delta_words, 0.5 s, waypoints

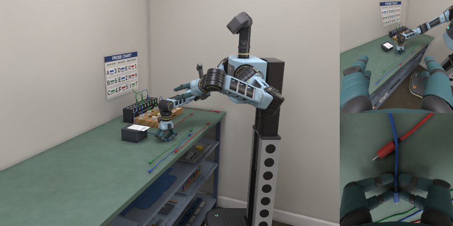R -23 693 1750, 0 100 0, 86 0 51, 7, tips 19 -12 109, 19 12 109, -19 12 109, -19 -12 109. L 92 293 1297, -31 40 86, 94 0 33, 112, tips 19 66 131, 19 -66 131, -19 -66 131, -19 66 131. Base. Camera 685, 0 28 96, 100 0 0

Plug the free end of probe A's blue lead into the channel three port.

R right 1 down 7 tipaway 0 close 7t500509501i500493501m500500500r500500500 L left 1t500500500 B500499500
